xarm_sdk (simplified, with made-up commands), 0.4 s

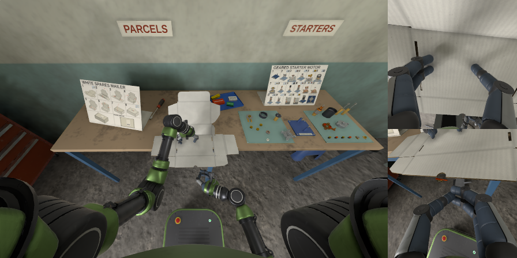R 352 -42 837, 75 39 -53, 35 -92 -18, 0, tips 0 -3 144, 12 5 146, -12 5 146. L 555 40 870, 11 1 -99, 2 -100 -1, 72, tips 0 45 146, 12 -43 147, -12 -44 146. Base. Head 0 53. Camera 103 -1 1590, 61 0 -79, 0 -100 0
right.set_servo_cartesian([352.1, -42.3, 836.7, -161.6, -55.9, 5.5])
right.set_gripper_position(0)
right.move_thumb(0.0, -3.4, 143.5)
right.move_index(11.5, 5.4, 145.8)
right.move_middle(-11.5, 4.5, 145.9)
left.set_servo_cartesian([555.2, 39.7, 870.2, -179.3, -6.1, 1.1])
left.set_gripper_position(485)
left.move_thumb(0.0, 45.4, 145.7)
left.move_index(11.5, -43.4, 146.5)
left.move_middle(-11.5, -44.1, 146.3)
base.move(0.0, 0.0, 0.0)
head.move(0.0, 52.6)

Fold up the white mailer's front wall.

right.set_servo_cartesian([399.4, -42.0, 806.2, -161.6, -55.9, 5.9])
right.move_thumb(0.0, -3.7, 143.6)
right.move_index(11.5, 5.1, 145.7)
right.move_middle(-11.5, 3.3, 145.0)
left.set_servo_cartesian([553.6, 40.5, 858.3, -180.0, -6.1, 1.1])
left.set_gripper_position(510)
left.move_thumb(0.0, 46.3, 146.0)
left.move_index(11.5, -43.7, 146.5)
left.move_middle(-11.5, -49.7, 148.0)
